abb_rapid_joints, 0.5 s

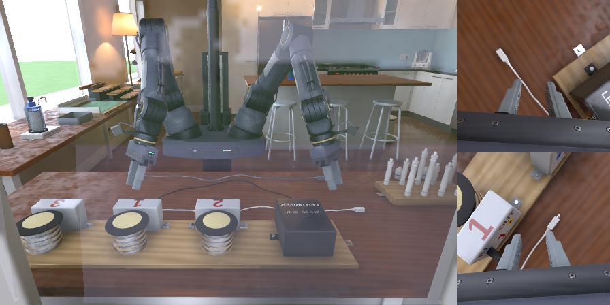R joints -25 45 -26 95 -37 34 84, 564 -220 103, 30 -28 -91, -75 -65 -5, 35. L joints 3 39 -12 87 -43 37 65, 577 380 107, 26 29 -92, 75 -67 0, 35. Torso joints 518. Base. Camera 1311 66 482, -94 0 -35, 0 100 -1
T_ROB_R: MoveAbsJ [-25.3,44.8,-26.2,95.4,-37.0,33.6,84.4], vmax, fine, tool0;
T_ROB_R: g_MoveTo 34.9;
T_ROB_L: MoveAbsJ [3.3,39.3,-12.0,87.0,-42.5,37.3,65.1], vmax, fine, tool0;
T_ROB_L: g_MoveTo 34.9;
Set_torso [517.6];
Set_base [0.0,0.0,0.0];

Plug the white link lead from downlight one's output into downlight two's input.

T_ROB_R: MoveAbsJ [-27.0,49.5,-32.1,92.7,-30.5,37.5,100.3], vmax, fine, tool0;
T_ROB_L: MoveAbsJ [3.4,44.3,-17.9,79.6,-37.7,43.9,78.9], vmax, fine, tool0;
Set_base [-0.2,0.0,0.0];
